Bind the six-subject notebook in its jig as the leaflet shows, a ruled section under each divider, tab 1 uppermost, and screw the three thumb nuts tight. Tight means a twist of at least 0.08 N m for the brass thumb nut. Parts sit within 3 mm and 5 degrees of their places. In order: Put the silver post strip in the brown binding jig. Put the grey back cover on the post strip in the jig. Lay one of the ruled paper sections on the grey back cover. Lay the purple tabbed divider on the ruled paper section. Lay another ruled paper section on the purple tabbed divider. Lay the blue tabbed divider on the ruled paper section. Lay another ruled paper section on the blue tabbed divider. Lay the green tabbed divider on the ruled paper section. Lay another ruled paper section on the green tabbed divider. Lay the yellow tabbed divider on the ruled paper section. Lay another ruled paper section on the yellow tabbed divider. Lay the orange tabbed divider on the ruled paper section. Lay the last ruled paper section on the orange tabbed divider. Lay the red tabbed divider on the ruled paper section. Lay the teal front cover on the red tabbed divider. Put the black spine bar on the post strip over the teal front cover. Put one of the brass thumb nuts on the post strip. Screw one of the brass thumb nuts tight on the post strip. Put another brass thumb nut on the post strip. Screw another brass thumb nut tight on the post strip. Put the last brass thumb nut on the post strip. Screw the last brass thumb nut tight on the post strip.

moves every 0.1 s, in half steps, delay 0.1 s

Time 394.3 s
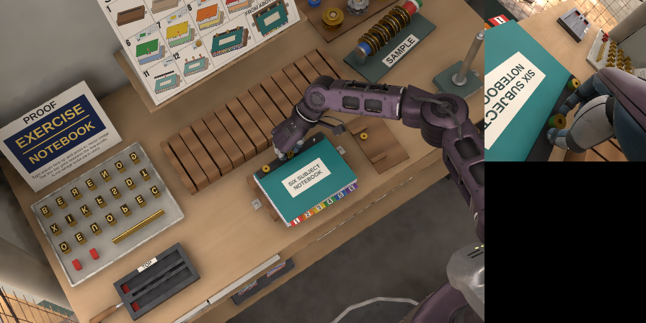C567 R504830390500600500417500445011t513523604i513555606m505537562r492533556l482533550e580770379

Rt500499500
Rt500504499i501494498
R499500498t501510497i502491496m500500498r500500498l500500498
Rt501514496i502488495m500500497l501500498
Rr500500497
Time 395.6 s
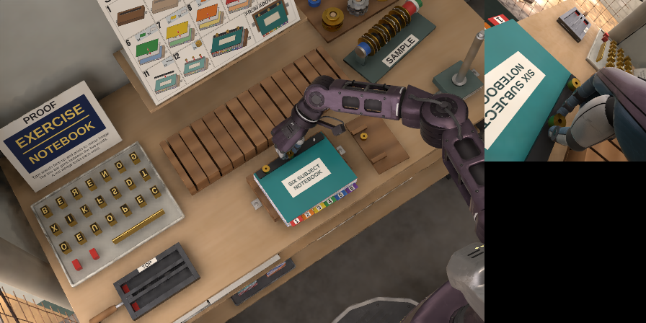C567 R504830390500600500417500445005t513526604i514550605m505537555r492533550l482534544e580770379

Rm500501498r500501498
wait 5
Rt501510497i501491497m500500501r500500501l500500501
Rt500498500i500502500m500500502
Rt500495500i501505500r500499502l500499502
Rt496496500i504504500m500500502r500499502
Rt491500500i508500500m500500502r500500502l501500502
Rt488504500i510496500r500500502
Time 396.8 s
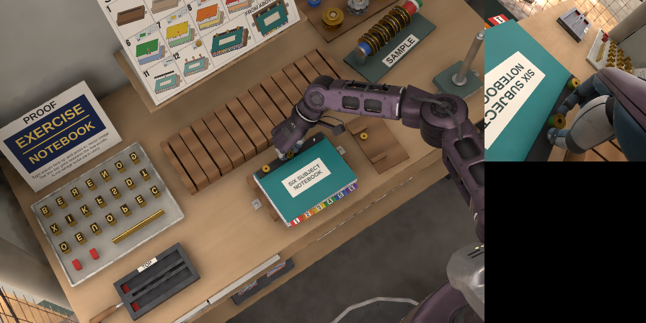C567 R504830390500600500417500445010t513523604i514553605m505538555r492533549l482534545e580770379

Rt491506500i509494500m500500502
Rt498508500i503493499r500500501l500500501
Rt506510499i496490498r500500501
Rt510512498i492487496
Rt511507499i494490497
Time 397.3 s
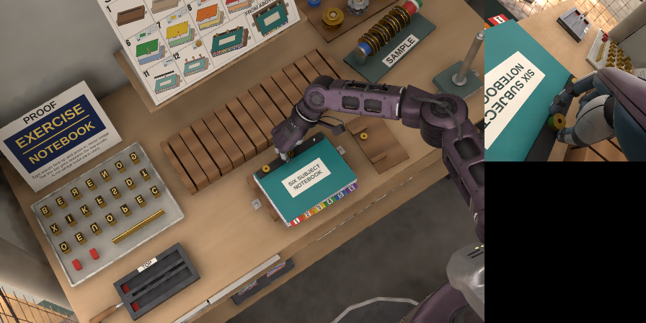C567 R504830390500600500417500445000t503530604i524546605m505538557r492533552l482534547e580770379

Rm500500501
Rt511507498i496491496
Rt511508497i495491495r500500501l500500501
Rt511509497i495490495
Rt512510497i495490495
hold
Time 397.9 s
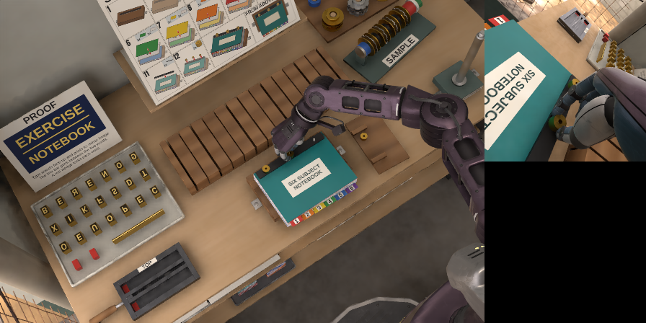C567 R504830389500600499417500444001t504529603i520547605m505538558r492533553l482534548e580770379

Rt513511496
Ri499488495
Rt507497500i498502500
Rt506494501i497505500
Rt506493501i498506500
